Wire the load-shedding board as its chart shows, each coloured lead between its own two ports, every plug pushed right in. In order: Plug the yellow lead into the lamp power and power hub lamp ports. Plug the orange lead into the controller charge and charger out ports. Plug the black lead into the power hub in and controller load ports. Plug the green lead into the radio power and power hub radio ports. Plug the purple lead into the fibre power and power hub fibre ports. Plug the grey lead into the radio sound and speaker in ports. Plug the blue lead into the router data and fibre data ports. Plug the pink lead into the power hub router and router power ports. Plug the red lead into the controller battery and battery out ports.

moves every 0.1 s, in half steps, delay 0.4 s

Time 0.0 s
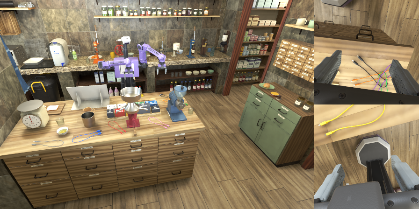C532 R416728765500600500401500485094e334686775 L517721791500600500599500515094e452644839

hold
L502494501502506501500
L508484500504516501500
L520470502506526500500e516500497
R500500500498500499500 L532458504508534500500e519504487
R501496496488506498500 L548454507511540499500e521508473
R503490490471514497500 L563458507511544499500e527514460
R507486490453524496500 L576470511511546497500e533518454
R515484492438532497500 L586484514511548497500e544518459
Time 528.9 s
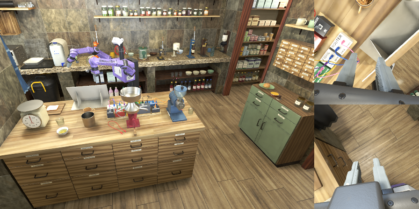C532 R226696784447584512521499598027e295665849 L339698676497600497434500575038e406667725

R505498497 B507500467
R504498495 L505500497 B505500478
L505500497500498500500 B503500489
R504498495 L506500495
hold
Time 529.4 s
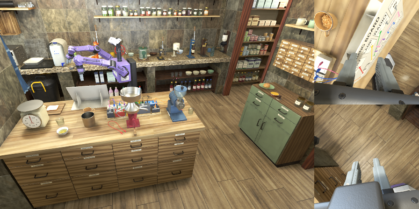C532 R212696818451584523542499591027e294665867 L299698689496600498452500588038e375667721

hold
hold
hold
L501500498500498500500
L506502481499486504500
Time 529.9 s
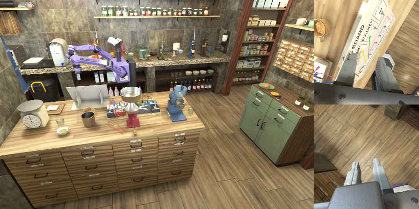C532 R210695824452584525546499589027e294665870 L292698692496600498455500589038e370667721

L514506461496474505500
L525512432496462507500
L537518409493458508500
L546524393493456508500
L554530387491456508500
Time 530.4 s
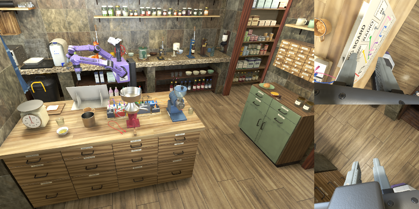C532 R210696824452584525546499589027e294665870 L292698691496600498454500589038e370667721

L560536387492456506500
L566542389492458506500
L569546392492460506500
L575550394492462506500
L578554397492464504500
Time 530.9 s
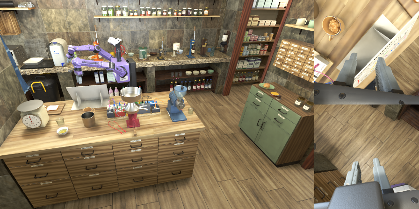C532 R210695824452584525546499589027e294665870 L300702673492599492430500571038e375671716

L582558400492464504500
L584560405491464503500
L585562409491464503500
L588566412491466501500
L589568415491466501500
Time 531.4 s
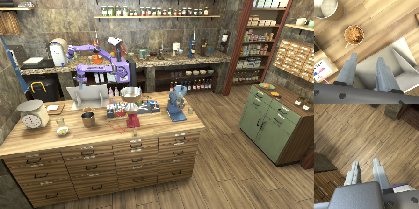C532 R210695824452584525546499589027e294665870 L312710653491599485414500551038e383677710

L593570418491466501500
L593572422491466501500
L596574427491466501500
L597576432492466500500
L599580437492466500500
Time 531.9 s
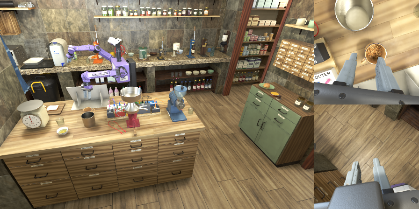C532 R210695824452584525546499589027e294665870 L330723634493597478404500528038e391685705

L599584443492466500500
L602586450492468500500
L603590459492468500500
L598594468492474500500
L591596478494480498500
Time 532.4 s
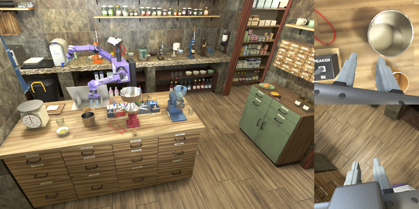C532 R211695824452584525546499589027e294665870 L351740617500596471400500502038e398693702

L571586487
L550572493498494499500
L530554497
L515540500
hold
